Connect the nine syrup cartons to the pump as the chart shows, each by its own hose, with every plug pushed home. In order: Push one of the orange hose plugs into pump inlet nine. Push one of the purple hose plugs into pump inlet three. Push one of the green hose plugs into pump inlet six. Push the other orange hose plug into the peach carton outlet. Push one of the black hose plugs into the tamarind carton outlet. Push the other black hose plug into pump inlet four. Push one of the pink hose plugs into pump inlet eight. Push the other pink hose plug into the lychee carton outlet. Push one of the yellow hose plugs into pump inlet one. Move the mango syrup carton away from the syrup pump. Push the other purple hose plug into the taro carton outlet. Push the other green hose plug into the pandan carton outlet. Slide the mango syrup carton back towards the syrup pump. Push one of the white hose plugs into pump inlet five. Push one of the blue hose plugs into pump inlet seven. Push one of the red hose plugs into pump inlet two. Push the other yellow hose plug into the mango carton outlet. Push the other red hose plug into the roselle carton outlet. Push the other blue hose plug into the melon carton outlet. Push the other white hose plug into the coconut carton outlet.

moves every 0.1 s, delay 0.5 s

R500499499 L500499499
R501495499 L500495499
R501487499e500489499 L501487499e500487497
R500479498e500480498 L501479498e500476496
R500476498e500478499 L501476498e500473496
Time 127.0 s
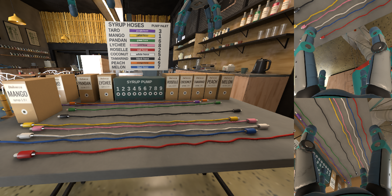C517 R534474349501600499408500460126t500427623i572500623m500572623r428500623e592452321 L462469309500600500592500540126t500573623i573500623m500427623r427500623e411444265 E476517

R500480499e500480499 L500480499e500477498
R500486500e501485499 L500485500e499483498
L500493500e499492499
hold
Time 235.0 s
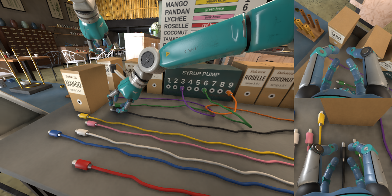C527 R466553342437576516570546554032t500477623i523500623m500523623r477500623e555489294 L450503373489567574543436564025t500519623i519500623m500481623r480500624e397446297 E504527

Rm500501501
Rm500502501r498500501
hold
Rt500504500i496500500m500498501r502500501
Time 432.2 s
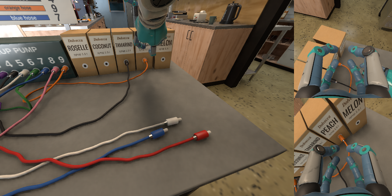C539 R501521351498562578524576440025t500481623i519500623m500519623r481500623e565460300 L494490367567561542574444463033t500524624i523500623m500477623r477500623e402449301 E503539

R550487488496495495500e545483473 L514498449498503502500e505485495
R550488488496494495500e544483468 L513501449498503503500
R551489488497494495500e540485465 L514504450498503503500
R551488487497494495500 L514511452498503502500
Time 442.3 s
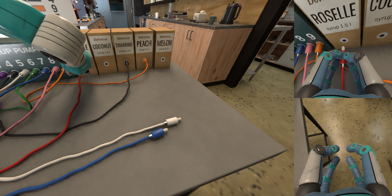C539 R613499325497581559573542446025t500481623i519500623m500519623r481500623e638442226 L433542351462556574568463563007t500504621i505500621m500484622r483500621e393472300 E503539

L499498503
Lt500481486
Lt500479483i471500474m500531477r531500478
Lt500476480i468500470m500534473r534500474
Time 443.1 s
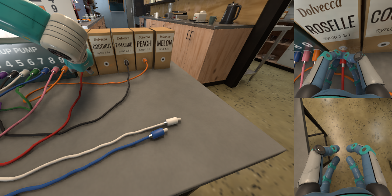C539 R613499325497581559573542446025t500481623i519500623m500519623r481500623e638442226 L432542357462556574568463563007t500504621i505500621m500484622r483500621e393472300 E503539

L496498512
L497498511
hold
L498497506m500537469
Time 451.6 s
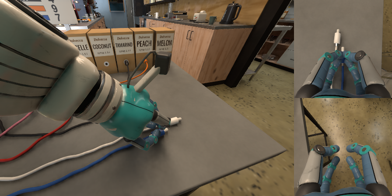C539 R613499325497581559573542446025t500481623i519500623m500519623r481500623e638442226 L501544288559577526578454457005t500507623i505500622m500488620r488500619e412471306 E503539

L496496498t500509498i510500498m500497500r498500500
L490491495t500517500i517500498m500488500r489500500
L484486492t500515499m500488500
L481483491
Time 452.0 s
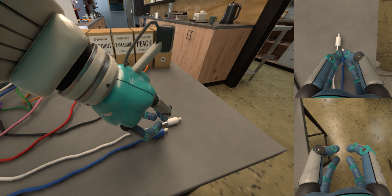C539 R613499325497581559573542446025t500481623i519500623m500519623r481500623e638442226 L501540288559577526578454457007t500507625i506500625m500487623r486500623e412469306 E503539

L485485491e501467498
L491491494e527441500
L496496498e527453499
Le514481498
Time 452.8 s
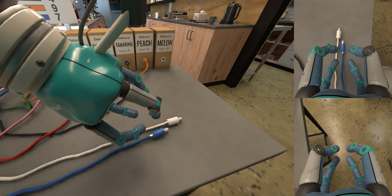C539 R613499325497581559573542446025t500481623i519500623m500519623r481500623e638441226 L493533284559576526578454457033t500523623i523500623m500477623r477500623e413449304 E503539

L499507499e492518503
L499516499e485538504
Re500500500 L498519499e482546502
L498517499501499500500e484543499
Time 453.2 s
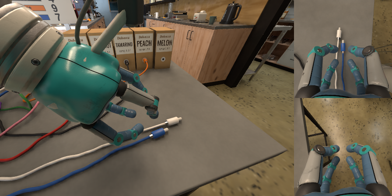C539 R613499325497581559573542446025t500481623i519500623m500519623r481500623e638442226 L493533284559577526578454457033t500523623i523500623m500477623r477500623e414448304 E503539

L499510499e490529498
L500502499500500500500e494510499
hold
hold
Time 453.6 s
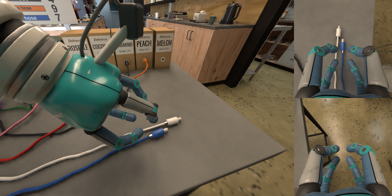C539 R613499325497581559573542446025t500481623i519500623m500519623r481500623e638442226 L493537284559577526578454457033t500523623i523500623m500477623r477500623e411456305 E503539

L500499499
hold
hold
L501499499
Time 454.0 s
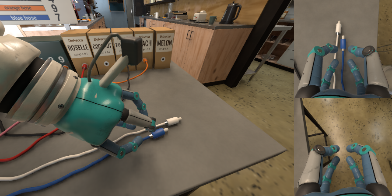C539 R613499325497581559573542446025t500481623i519500623m500519623r481500623e638442226 L492542284559577527578455458033t500523623i523500623m500477623r477500623e406468304 E503539

hold
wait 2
L506504500500503500500
L512511502500505500500e506512501
L513514503500506500500e506516500
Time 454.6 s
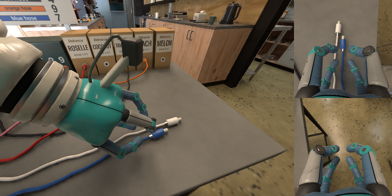C539 R613499325497581559573542446025t500481623i519500623m500519623r481500623e638442226 L493543284559577526578455458033t500523623i523500623m500477623r477500623e407469305 E503539

L511513502500505500500e506514500
L507510501e502514499
L503508500501501500500e498515498
L501506502e496514497
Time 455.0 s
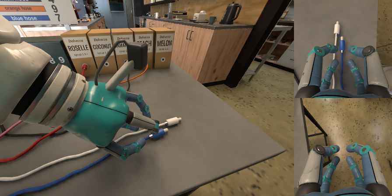C539 R613499325497581559573542446025t500481623i519500623m500519623r481500623e638442226 L495545284560577524577455455033t500523623i523500623m500477623r477500623e408471305 E503539

L502503504500500500500e496509498
L503501505e497505499
L504500506e498505499
L506500504e500507499
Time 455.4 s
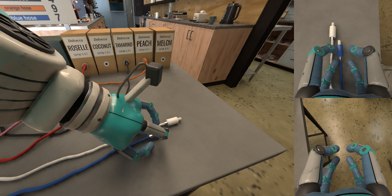C539 R613499325497581559573542446025t500481623i519500623m500519623r481500623e638442226 L498550285561577521575455451033t500523623i523500623m500477623r477500623e409475305 E503539

L506500502e502508499
L505500501e501507499
Lm500498500e500504499
L501500499
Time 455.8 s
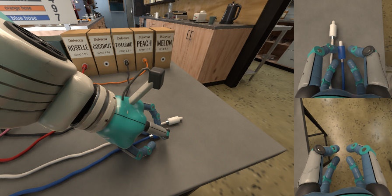C539 R613499325497581559573542446025t500481623i519500623m500519623r481500623e638442226 L500552287561577521575455451032t500523623i523500623m500478623r477500623e408480304 E503539

hold
Lm500498501
Lt500495500i496500500m500502501r504500500
Lt500494500i495500500m500503501r505500500
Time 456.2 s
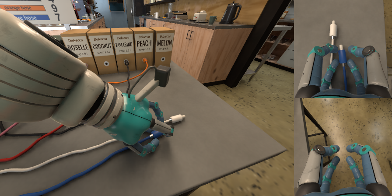C539 R613499325497581559573542446025t500481623i519500623m500519623r481500623e638442226 L502552288560577522575455451032t500523623i523500623m500478623r477500623e408482304 E503539

Lt500494500i495500500m500504500r505500500
Lt500494500i495500500m500505500r505500500
Lt500494500i495500500m500501500r500500499
Lt500494500i495500500
Lt500494500i495500500
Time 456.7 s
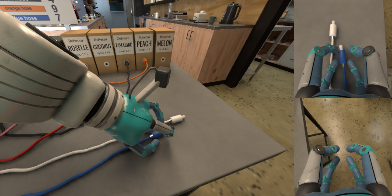C539 R613499325497581559573542446025t500481623i519500623m500519623r481500623e638442226 L502552288560577522575455451029t500521623i522500623m500478623r479500623e408482304 E503539

Lt500494500i494500500
Lt500494499i494500499r500500501
Lt500494499i494500499
Lt500500499i494500499
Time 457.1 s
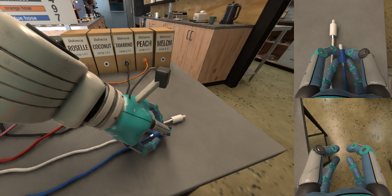C539 R613499325497581559573542446025t500481623i519500623m500519623r481500623e638442226 L502552288560577522575455451021t500514624i517500623m500480624r481500624e408482304 E503539

Lt500493496i490500495m500511496r510500496
Lt500492496
L500497499
L500492499i490500495m500510496r509500496
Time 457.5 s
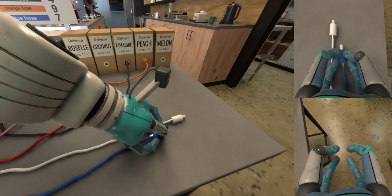C539 R613499325497581559573542446025t500481623i519500623m500519623r481500623e638442226 L502552288560577522575455451014t500508624i511500623m500480624r480500623e408482304 E503539

L500485499t500493496i489500494m500512495r511500495
L500480499t500492495i489500493m500513494r512500494
L500475499i488500493m500514494r513500494e502478503
L500473500t500491495i487500492m500516493r514500494e501475503
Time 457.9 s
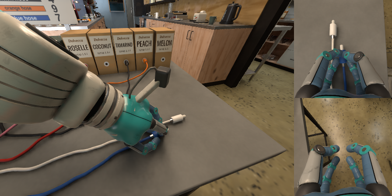C539 R613499325497581559573542446025t500481623i519500623m500519623r481500623e638442226 L502552288561576522575455451010t500505623i509500623m500482623r481500623e408482304 E503539

L500482500t500490494i485500491m500517492r515500493e500482502
L500493499i484500490m500518491r516500492e499494501
Lt500489493i483500489m500519490r517500491
Lt500488492i482500488m500520489r518500490
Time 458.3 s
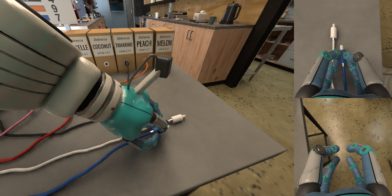C539 R613499325497581559573542446025t500481623i519500623m500519623r481500623e638442226 L502547288561577521575455451009t500504623i508500623m500482623r482500623e408479304 E503539

Lt500487492i481500487m500522488r519500490
Lt500487491i480500486m500523487r520500489
Lt500486491i479500485m500524486r521500488
Lt500486490i478500484m500525485r522500487
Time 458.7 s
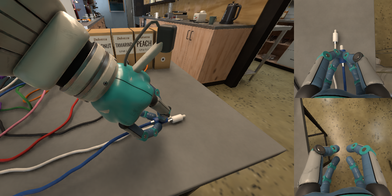C539 R613499325497581559573542446025t500481623i519500623m500519623r481500623e638442226 L502540288561577521575455451008t500504622i507500622m500482623r483500623e408471305 E503539

Lt500485489i477500483m500526484
Lt500484489i476500482m500527483r523500486
Rt500499500i501500500m500501500 Lt500484489i475500481m500528482r524500485
R491499506501499500500 L499494505499497499500t500483488i474500480m500529481r525500484
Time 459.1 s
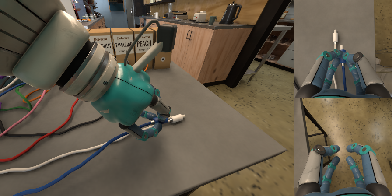C539 R613499325497581559573542446025t500481623i519500623m500519623r481500623e638442226 L502540288561577521575455451007t500503622i507500622m500482623r483500622e408471305 E503539

R480500514502498500500 L499488514498493498500t500483487i473500479m500530480r526500483
R468500523503497500500 L498482523497488496500t500482487i472500478m500531479r527500482
R460500529504496501500 L498479528496485495500t500482486i471500476m501532477r528499481
R457500531504496501500 L499479530496484495500r528499481e490490498
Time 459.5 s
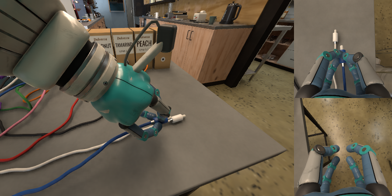C539 R613499325497581559573542446025t500481623i519500623m500519623r481500623e638442226 L502540288561577521575455451006t500502621i507500622m500482623r484500622e408471305 E503539

R456500531504496501500 L500481531497484495500t500482486m501533477r527499481e494490499
R456501531504496501500e479493543 L501484532497484495500m501533477r527499481
R456500531505496501500e476494543 L502488534498484494500r527499481
R455499531505496500500 L504492535498484494500m501533476r527499481
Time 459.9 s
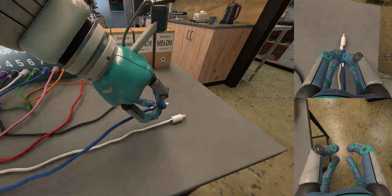C539 R600499334494578562576544451027t500480623i520500623m500520623r481500623e635438239 L501534297560575528579449466006t500502621i507500622m500482623r484500622e404469304 E503539

R456501531504496501500 L505496535498484494500m501533476r527499481
R457501531504496501500 L506498536499484494500m501533476r527499481
R457499531505495501500 L507498536499484493500m501533476r527499481
R456498531505495501500e468506533 L507498536499484493500m501533476r527499481e511511503
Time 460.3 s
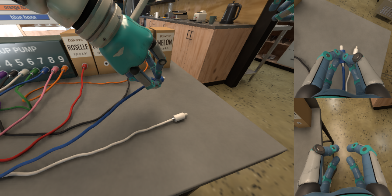C539 R581500348490574566578548459027t500480623i520500623m500520623r481500623e626435258 L501527312558571539580441488005t500501621i507500622m500482623r485500622e402467303 E503539

R456498531504496501500e465506531 L507499536499484494500m501533476r527499481
R456498531504496501500e464509529 L508498536500485494500m501533476r527498481
R456499531505496501500e463512527 L508498535500484493500m502533476r527498481
R456498531505496501500e462513524 L509498535500484493500m502533476r527498481
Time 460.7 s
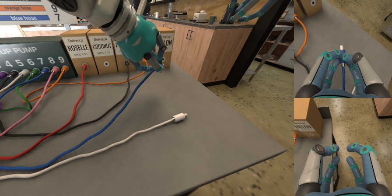C539 R561501363484570570580551467027t500480623i520500623m500520623r481500623e614437274 L504527328554567551574434509005t500501621i507500622m500482623r485500622e405473304 E503539

R457498531505496502500e459513522 L510498535501484494500t500482486i470500475m502534475r528498481
R457499531504496502500e457515519 L511499534502484494500m502534475r528498481
R457499531504496501500 L512499533502484493500t500479483i467500470m502537471r531498477
R462502527504497501500 L512505526502484493500t500477480i465500465m502540466r534498472
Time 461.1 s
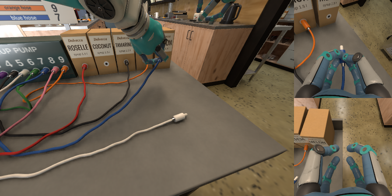C539 R542501377479565573581554475027t500480623i520500623m500520623r481500623e598441287 L507527345547563562563427527005t500501621i507500622m500482623r485500622e412477305 E503539

R471507521504497501500 L514514516502483494500t500479482i467500469m502537469r532498475
R482510513 L514521508502485495500t500478480i465500465m502540466r534498472e534516494
R492512506 L512525504503488495500t500476478i463500462m502541463r536498470e530508494
R497513502501500500500 L505524508502492497500t500479482i466500468m502538468r532498475e524503496
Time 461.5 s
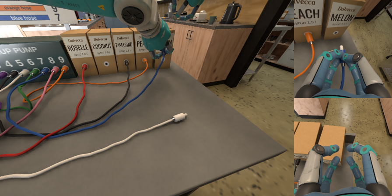C539 R525501390474561575581556482027t500480623i520500623m500520623r481500623e584445294 L511527359537559571550422538005t500501620i507500622m500482623r485500622e420481305 E503539

R499514500 L500520514t500484487i472500476m502532477r526497482e517500497
R500509499 L498512513501499500500t500483486i471500475m502533475r527497481e509497498
R500502499 Lt500484487i471500476m503533476r526497482e503498499
Rr499500500 Lm503533476r526497482
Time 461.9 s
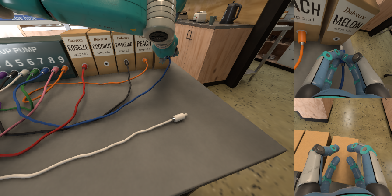C539 R513505398470558576581558487027t500480623i520500623m500520623r481500623e569455299 L517534366525555580533418546004t500500620i507500622m500482623r485500622e434488303 E503539

Lm503533476r526497482
Lm503533476r526497482
Rm500502501r498500501 Lm503533476r526497482
Lm503533476r526497482
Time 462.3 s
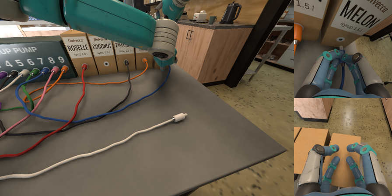C539 R513510399470557576581558488026t500480623i520500623m500519623r481500623e567459299 L517542371521552582529416546004t500500620i507500622m500482623r485500622e442489302 E503539

Rr497500501 Lm503533476r526496482
L499498502m503533476r526496482
R500502499 L498498506501500500500m503533475r526496482
Rm500503501 L498498509502500500500m504533475r526496482e504497500
R500503499r497500501 L499499508m504533475r526496482e508494501
L499498507501500500500m504533475r526496482e506494501
L498499506m504533475r526496482e505496501
R500504499r496500501 L499498505m504533475r526496482e504496500
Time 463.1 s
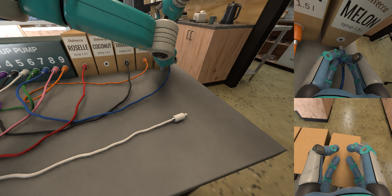C539 R513510399470557576581558488026t500480623i520500623m500519623r481500623e567459299 L517542372521552582529416546004t500500620i507500622m500482623r485500622e442489302 E503539

Lm504533475r526496482
L499499501t500481484i468500471m504536471r529496478
Rm500504501 L499499501t500479482i466500467m503539467r533496475
Lt500477479i463500462m503541462r535496470
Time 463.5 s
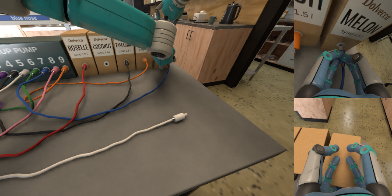C539 R513510399470557576581558488026t500480623i520500623m500519623r481500623e567459300 L516542375521551584529415544004t500500620i507500622m500482623r485500622e444487302 E503539

Rr495500501 L499499503m503541462r535496470
L498499506m503541463r535496470
L497499509m503541462r535496470
L497499510m504541462r535496470
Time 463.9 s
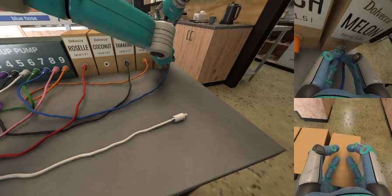C539 R513510399470557576581558488026t500480623i520500623m500519623r481500623e567459300 L516542377521551584529415544004t500500620i507500622m500482623r485500622e445486302 E503539

Rm500505501 L496498511m500541464r536500467
hold
Rr494500501 L497499507
hold
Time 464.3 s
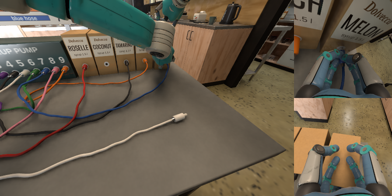C539 R513510399470557577581558488026t500480623i520500623m500519623r481500623e567459300 L516542377522551583529415544004t500500620i506500622m500482623r485500622e445486302 E503539

hold
Rr494500502 L498499504t500479481i465500465m500540467r535500470
L498499503t500491491i477500481m500529481r525500483
L499499501t500510501i500500497m500510496r506500497
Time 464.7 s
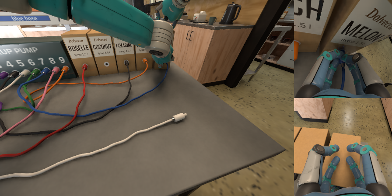C539 R513510399470557577581558488026t500480623i520500623m500519623r481500623e567459300 L516542379522551583529415544004t500499619i507500622m500482623r485500622e446486302 E503539

Rm500506501r494500502 L499499500t500519504i512500501m500499500r496500501e503496501
Rm500506502 L500499499t500518504m500499500r495500501e503493501
Rr493500502 L501499498i509500502r496500501e503495501
R500501499 L501499496t500504501r497500501
R500497499 L502498492
R500492499 L503495487
